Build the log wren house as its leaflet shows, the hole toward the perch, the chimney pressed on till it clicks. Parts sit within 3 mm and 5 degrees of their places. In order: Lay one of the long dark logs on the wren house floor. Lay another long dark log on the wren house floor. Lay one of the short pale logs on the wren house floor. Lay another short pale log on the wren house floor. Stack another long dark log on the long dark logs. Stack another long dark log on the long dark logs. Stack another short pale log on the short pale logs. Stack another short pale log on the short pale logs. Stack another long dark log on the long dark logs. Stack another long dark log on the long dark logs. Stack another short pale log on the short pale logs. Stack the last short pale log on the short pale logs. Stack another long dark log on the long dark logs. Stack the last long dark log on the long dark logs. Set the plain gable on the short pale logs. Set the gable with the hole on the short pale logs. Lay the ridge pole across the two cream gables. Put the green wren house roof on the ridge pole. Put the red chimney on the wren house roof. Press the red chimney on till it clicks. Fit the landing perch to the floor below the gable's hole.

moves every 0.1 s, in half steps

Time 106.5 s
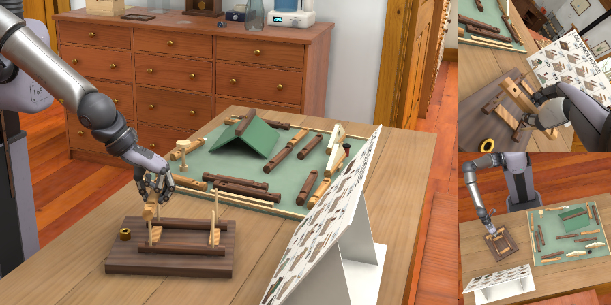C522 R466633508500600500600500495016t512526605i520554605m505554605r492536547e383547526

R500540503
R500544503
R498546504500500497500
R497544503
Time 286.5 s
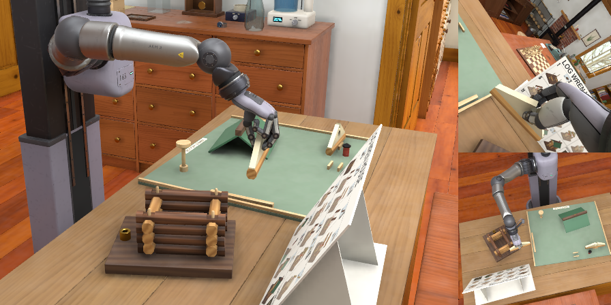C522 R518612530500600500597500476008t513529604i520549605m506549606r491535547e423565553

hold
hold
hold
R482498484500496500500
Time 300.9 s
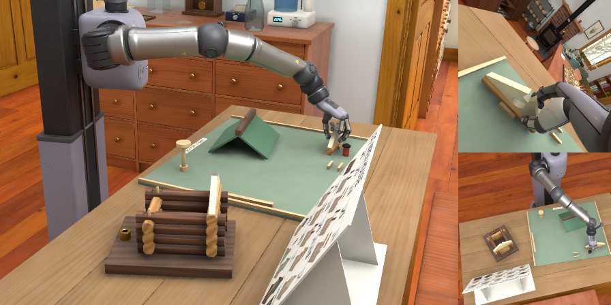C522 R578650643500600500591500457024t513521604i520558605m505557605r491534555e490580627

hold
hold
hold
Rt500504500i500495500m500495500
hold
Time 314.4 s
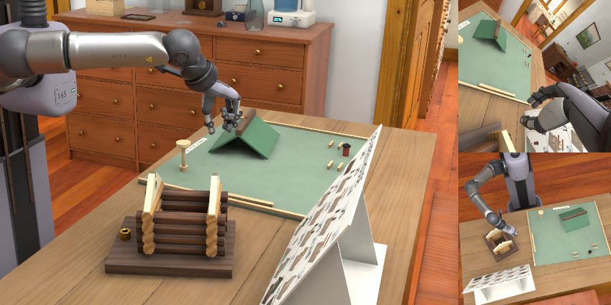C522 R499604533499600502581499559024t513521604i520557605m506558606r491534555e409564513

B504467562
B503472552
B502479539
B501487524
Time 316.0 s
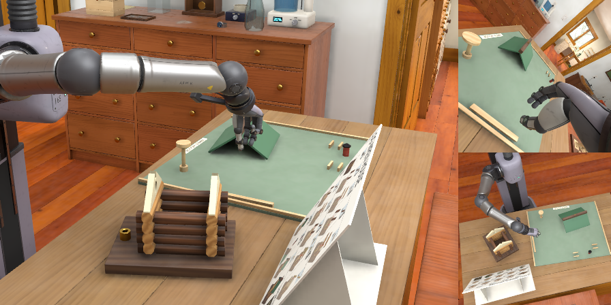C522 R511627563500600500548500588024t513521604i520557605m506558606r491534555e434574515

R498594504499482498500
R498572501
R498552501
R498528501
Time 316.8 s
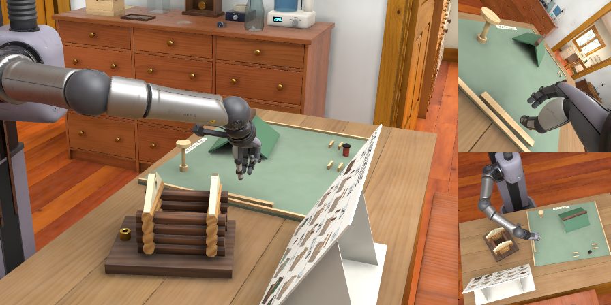C522 R511643563500600500541500591024t513521604i520557605m506558606r491534555e437582517

R498528501
R498544501
R500548503
R500546503
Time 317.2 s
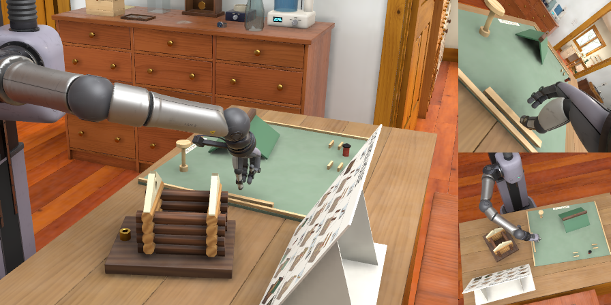C522 R512650563500600500541500591024t513521604i520557605m506558606r491534555e437585517

R498538501
R498524501
hold
hold
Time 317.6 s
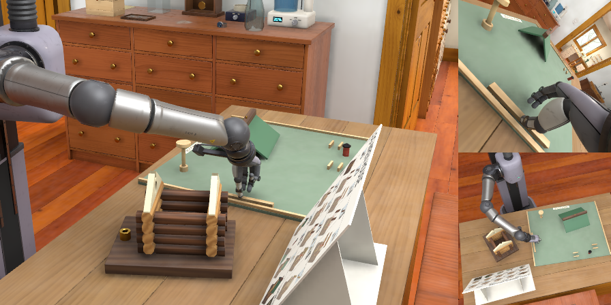C522 R512655563500600500541500591024t513521604i520557605m506558606r491534555e438588518

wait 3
R498500501
hold
R498502501
R498502504
R496502508
R494502515
R492502522
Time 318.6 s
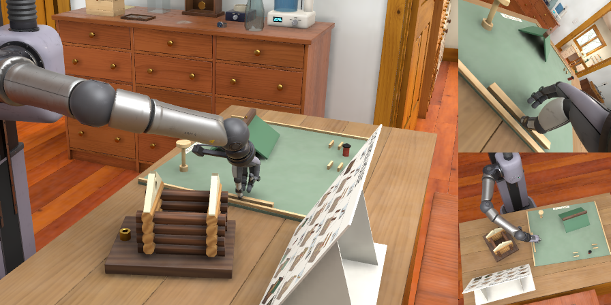C522 R511655564500600500541500591025t512520604i520557605m506558606r491534555e438588518

R490502526t501501500
R490502529t502503500
R489502530t503503500
R489502530
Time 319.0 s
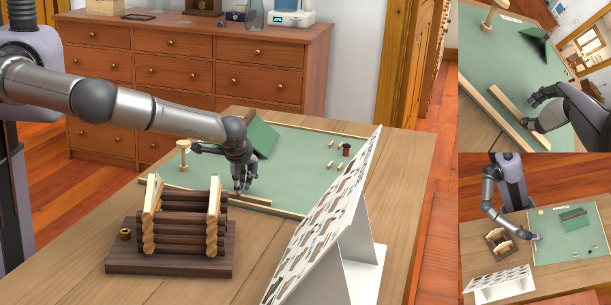C522 R510655567500600500541500591026t511519605i520557605m506558606r491534555e438587519

R490502526t503504500
Rt504504500
hold
hold
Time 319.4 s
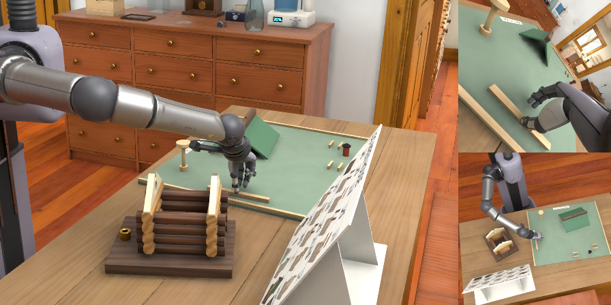C522 R509655570500600500541500591025t511520605i520557605m506558606r491534555e439586519

R497502505
Rt504504500
Rt505505499
R498498501
R498494501
R496492495501498502500
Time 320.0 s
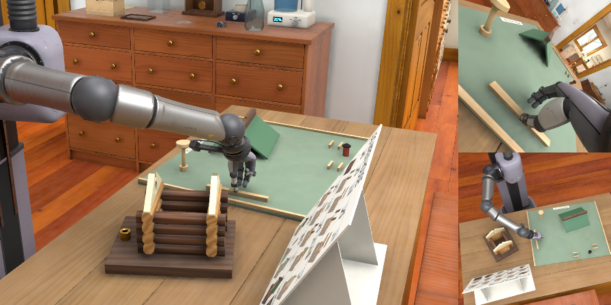C522 R509655570500600500541500591021t515524604i520557605m506558606r491534555e439586519

R493492488t500501500
R492498481t497497501
R494506484500498500500
R497512490
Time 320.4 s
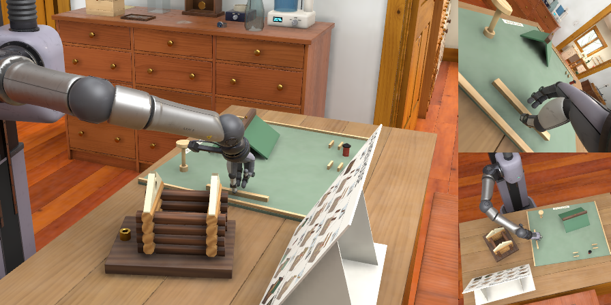C522 R508655567500600500540500592023t514522605i520557605m506558606r491534555e437586518

R497518497
R497518500
hold
hold
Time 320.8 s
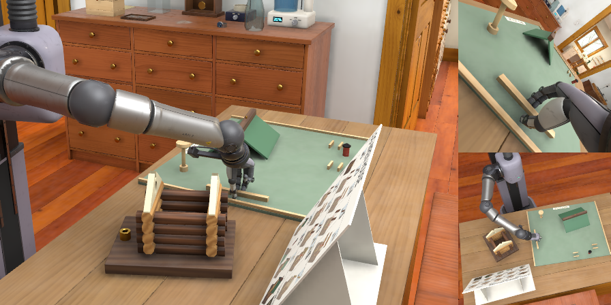C522 R508657567500600500539500592023t513522605i520557605m506558606r491534555e437588518

hold
Rt499506500i500495500m500494500
hold
Rt500507500i500494500m500494500
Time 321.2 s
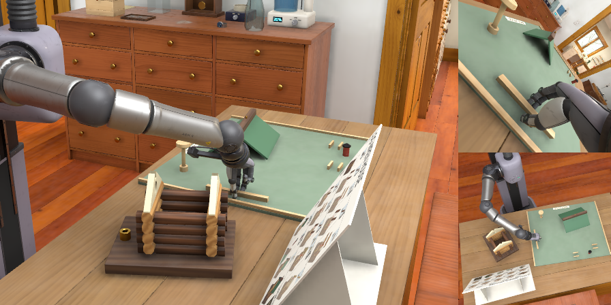C522 R508657566500600500539500592017t513524605i520553606m506553606r491534555e437588518

Rt500508499i500494500m500494499
Rt500509499i500494500m500494500
Rt500509499i499494500m500494500
Rt500504499m499499500
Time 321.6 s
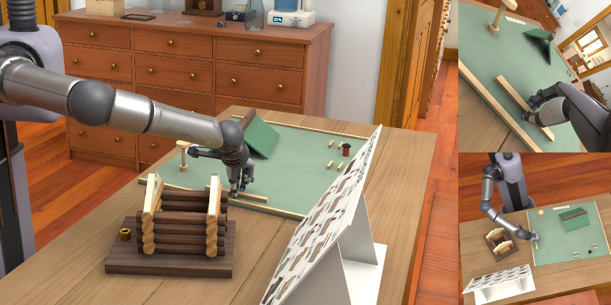C522 R508657566500600500539500592009t513527606i520548606m506548606r491534555e437588518

Rt500509497i499497498m499498498
Rt501513495i499496497m499496497r500500498
Rt501517494i499495497m500495497
R500492503t501515495r500500497
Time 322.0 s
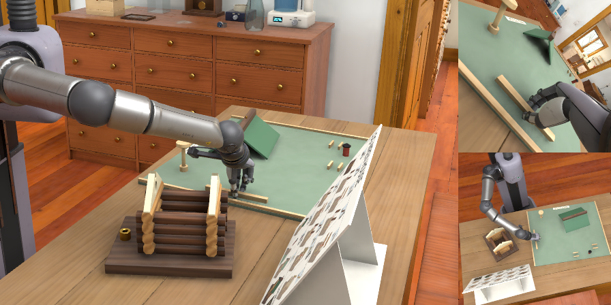C522 R508657566500600500539500592007t513528605i520548605m505548605r491534554e437588518

R500474503
R500442503500498500500i499494498r500500498
R498406501500494500500r500500498
R497372503500490500500
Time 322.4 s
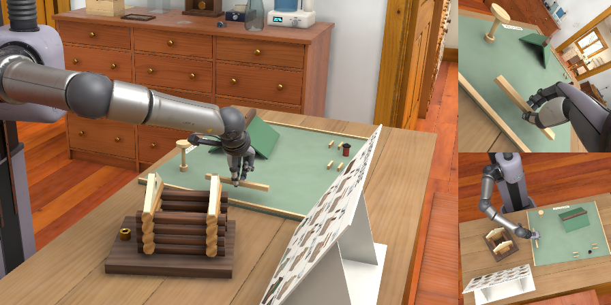C522 R508647566499600500538500593007t512528605i520548605m506548605r491534551e437584517

R497348503500486500500m499494497r500500498e489438496
R496336498500484500500e489440499
R491334486500482500500r500501498
R480348460500482500500
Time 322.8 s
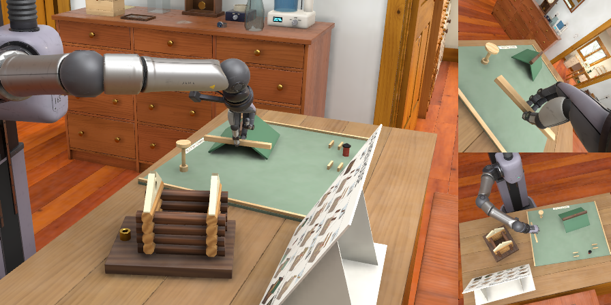C522 R508620565500600500529500596007t512528605i520548605m505548605r491534549e435573516

R461380421500482500500
R444418385500484500500r500501499
R433456361500484500500
R428482352500482500500
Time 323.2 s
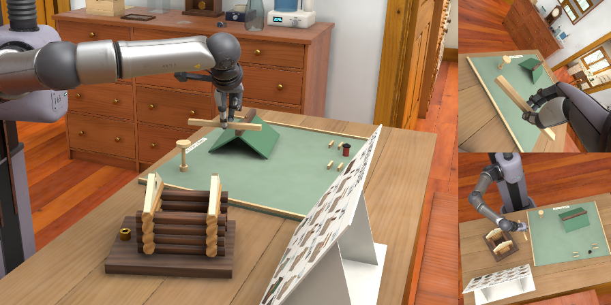C522 R499607546500600500520500598007t512528605i520548605m505548605r491535548e426568509

R427496348498482501500e436522441
R428500349498482501500
R429502354498484501500
R436510369500484500500
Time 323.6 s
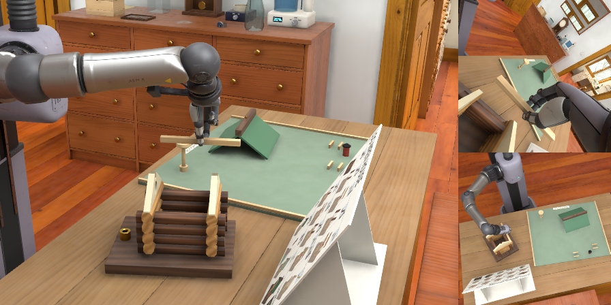C522 R487607520500600500509500600007t512528605i520548605m505548605r491535548e416571500

R446522394498486501500
R463534427
R480540460
R493534485
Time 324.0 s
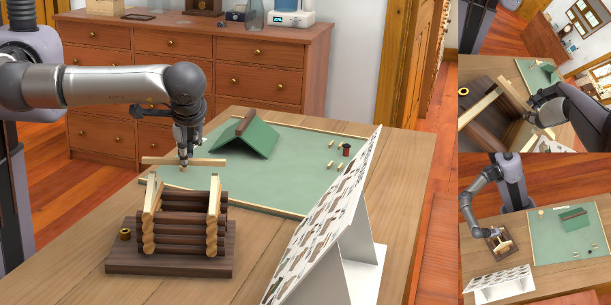C522 R481613508500600500504500600007t512528605i520548605m505548605r491535548e411574496

R497520497
R500508503500500500500
hold
hold
hold
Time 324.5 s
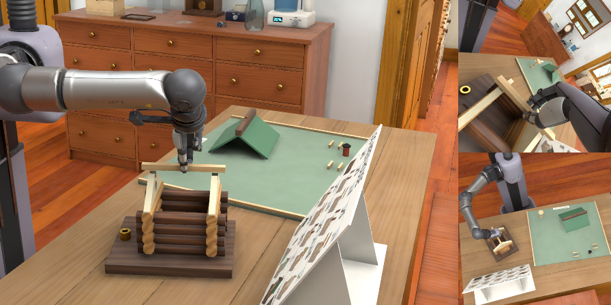C522 R481615508500600500504500600007t512528605i520548605m505548605r491535548e411575496

R500500503
R498502504
R498506504
R498508504
R500510503
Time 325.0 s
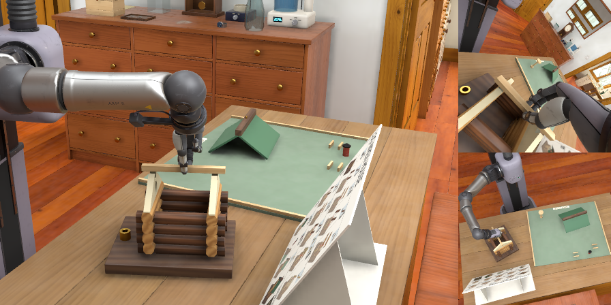C522 R481616508500600500504500600007t512528605i520548605m505548605r491535548e411575496

R500510503
R500512503
R497512503
R498512501
